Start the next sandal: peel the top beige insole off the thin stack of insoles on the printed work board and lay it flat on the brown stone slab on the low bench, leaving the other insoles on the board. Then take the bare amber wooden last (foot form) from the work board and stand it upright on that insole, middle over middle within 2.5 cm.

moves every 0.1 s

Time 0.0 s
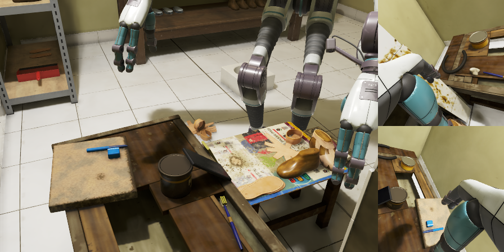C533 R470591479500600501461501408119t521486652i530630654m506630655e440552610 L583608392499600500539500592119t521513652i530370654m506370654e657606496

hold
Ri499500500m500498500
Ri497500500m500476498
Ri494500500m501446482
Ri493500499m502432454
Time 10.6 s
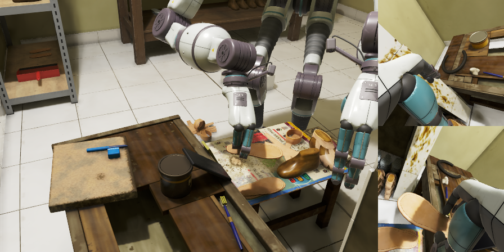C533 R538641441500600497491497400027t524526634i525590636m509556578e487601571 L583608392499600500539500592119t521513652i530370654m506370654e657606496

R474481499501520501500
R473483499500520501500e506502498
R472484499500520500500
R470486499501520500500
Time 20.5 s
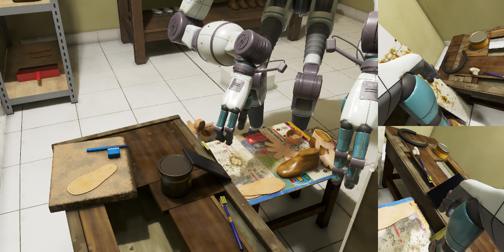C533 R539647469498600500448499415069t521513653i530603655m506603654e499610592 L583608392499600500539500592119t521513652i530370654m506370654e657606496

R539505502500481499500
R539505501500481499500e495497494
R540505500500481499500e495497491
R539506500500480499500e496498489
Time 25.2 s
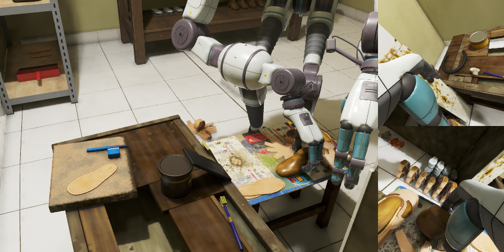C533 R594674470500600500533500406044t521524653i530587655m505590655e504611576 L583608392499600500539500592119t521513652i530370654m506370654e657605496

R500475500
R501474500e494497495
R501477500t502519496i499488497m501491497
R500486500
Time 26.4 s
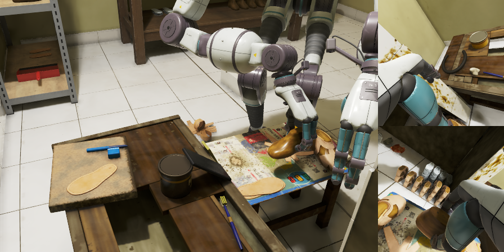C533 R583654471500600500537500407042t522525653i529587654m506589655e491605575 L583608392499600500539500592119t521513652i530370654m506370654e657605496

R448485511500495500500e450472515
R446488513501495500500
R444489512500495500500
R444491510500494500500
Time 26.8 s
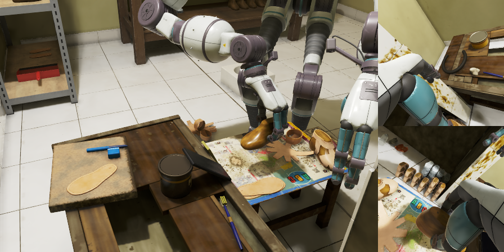C533 R561648475500600499544499410042t522525653i529587654m506589655e471592582 L583608392499600500539500592119t521513652i530370654m506370654e657606496

R444492509501494500500
R444493506501495500500
R443494504500495500500e463459513
R443494500500495500500t500519496i500489498m500492498
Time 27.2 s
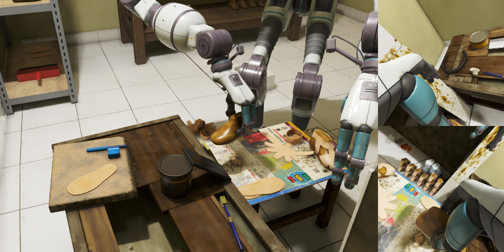C533 R538645478500600499551499414042t522525653i529587654m506589655e455577589 L583608392499600500539500592119t521513652i530370654m506370654e657606496

R443494498501495500500
R444495494501495500500
R443495491500495500500
R444496487500495500500
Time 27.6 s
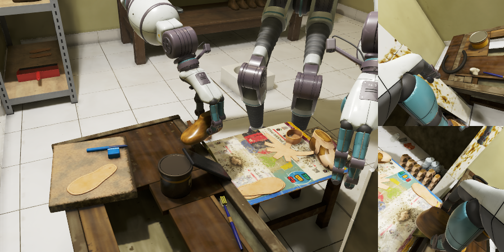C533 R515643475500600500558500418042t522525653i530587655m506589655e444562591 L583608392499600500539500592119t521513652i530370654m506370654e657606496

R445497484500495500500
R447497480500494500500
R448498477500494501500
R450498474500495501500
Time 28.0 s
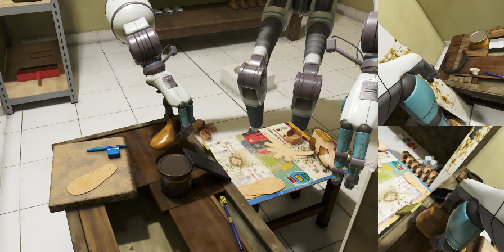C533 R492642467500600499564499423042t522525653i530587655m506589655e441555588 L583608392499600500539500592119t521513652i530370654m506370654e657606496

R451499472501495501500
R451499470500495500500e502500473
R454500468500495500500
R454500466500495501500
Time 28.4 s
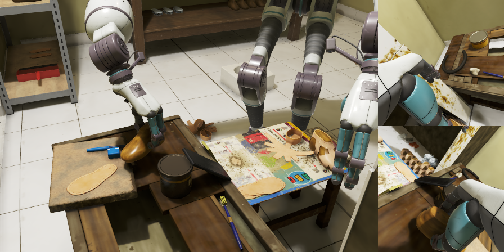C533 R472642455501600500570499428042t522525653i530587655m506589655e442556577 L583608392500600500539500592119t521513652i530370654m506370654e657606496

R456501465500495501500
R457503465500495501500
R459504467500495502500
R463505471500495502500e514499455
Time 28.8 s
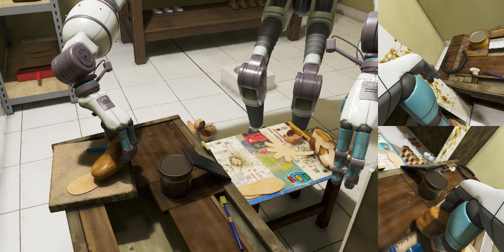C533 R455643440501600500575499434042t522525653i530587655m506589655e448559560 L583608392500600500539500592119t521513652i530370654m506370654e657606496

R468506476e513497459
R477508484500498501500
R485509491
R492506496
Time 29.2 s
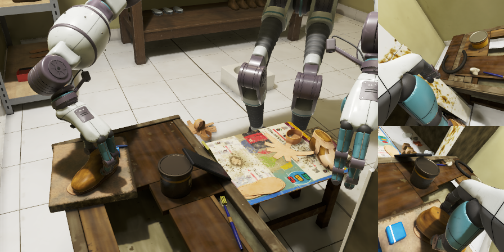C533 R445646433501600500578499437042t522525653i530587655m506589655e453558546 L583608392500600500539500592119t521513652i530370654m506370654e657605496

hold
hold
hold
R500500500500500501500
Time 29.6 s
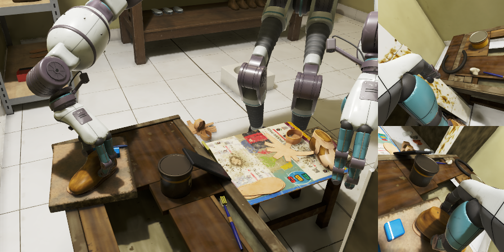C533 R444647432501600500578499437042t522525653i530587655m506589655e454558545 L583608392499600500539500592119t521513652i530370654m506370654e657605496

R500502500
R500504500
R500506500
R500506500
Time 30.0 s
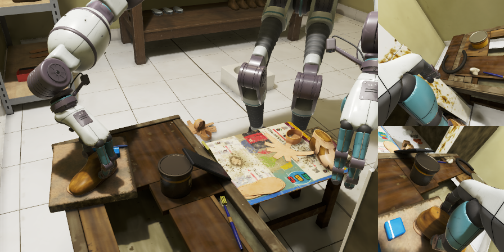C533 R444648432500600500578500437042t522525653i530587655m506589655e454559545 L583608392499600500539500592119t521513652i530370654m506370654e657605496

R500505500
R500499500
hold
hold
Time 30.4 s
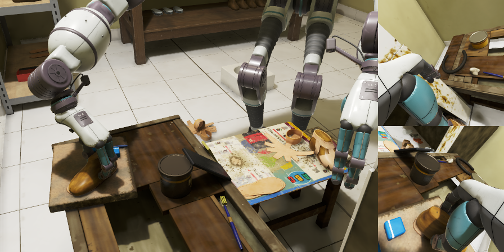C533 R444649432500600500578500437042t522525653i530587655m506589655e454559545 L583608392499600500539500592119t521513652i530370654m506370654e657605496

hold
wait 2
R500501500t500514497i500491498m500494498
Rt500505499i500497499m500498499
Rt500499500i500501500m500501500
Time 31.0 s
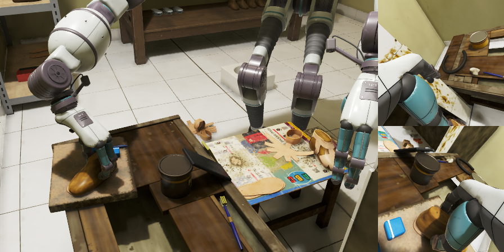C533 R444649432500600500578500437044t522524653i530588655m505590655e455559545 L583608392499600500539500592119t521513652i530370654m506370654e657605496

hold
R500499500t500499500i500501500m500501500
R500497500i500501500m500501500
R500491500t500497500i500503500m500503500
R499482500t500494500i500508500m500506500
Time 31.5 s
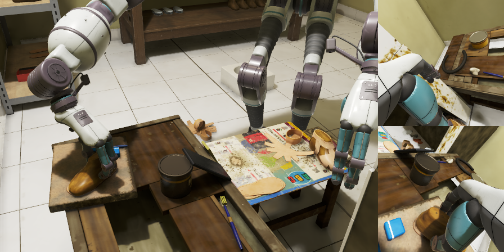C533 R444647432500600500578500437047t522523653i530589655m505591655e454559545 L583608392499600500539500592119t521513652i530370654m506370654e657606496

R499471500t500492500i500511500m500509500
R501462501t500492500i500510500m500509500
R503454504t500496500e482481517
R505450508e480479521
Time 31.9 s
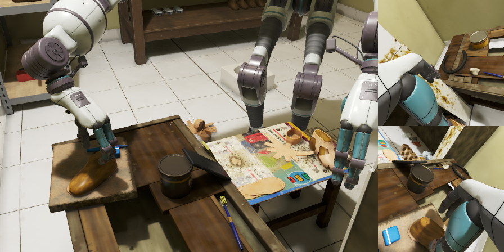C533 R444633433499600500578500437066t521514653i530601655m505601655e448553551 L583608392499600500539500592119t521513652i530370654m506370654e657606496

R510455516e481482528
R515466523e483487533
R515476524
R512484520
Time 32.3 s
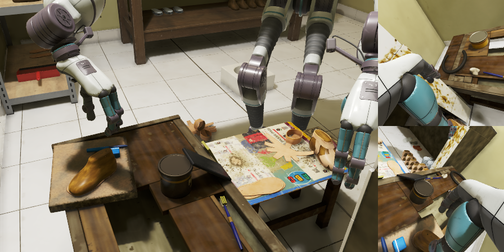C533 R449617441499600500577501437067t521514653i530601655m505602655e441547563 L583608392499600500539500592119t521513652i530370654m506370654e657606496

R508492511
hold
R500500500
hold
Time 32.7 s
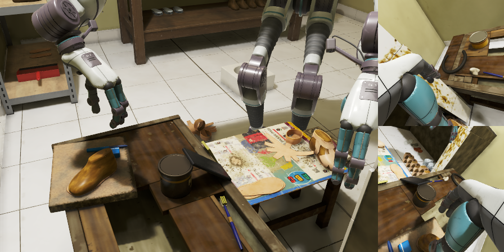C533 R451615444499600500577500437067t521514653i530601655m505602655e439546567 L583608392499600500539500592119t521513652i530370654m506370654e657606496

hold
R500500500
hold
hold
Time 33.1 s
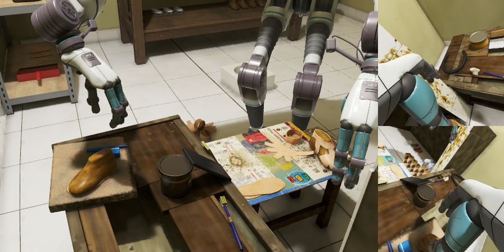C533 R451615444500600500578500437067t521514653i530601655m505602655e439546566 L583608392499600500539500592119t521513652i530370654m506370654e657606496

hold
hold
hold
hold
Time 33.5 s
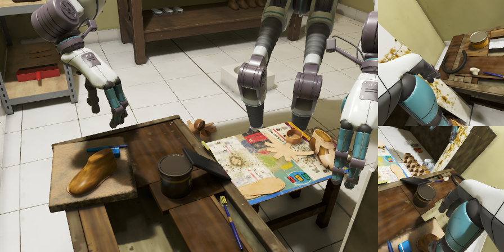C533 R451615443500600500578500437067t521514653i530601655m505602655e439546566 L583608392499600500539500592119t521513652i530370654m506370654e657606496

done
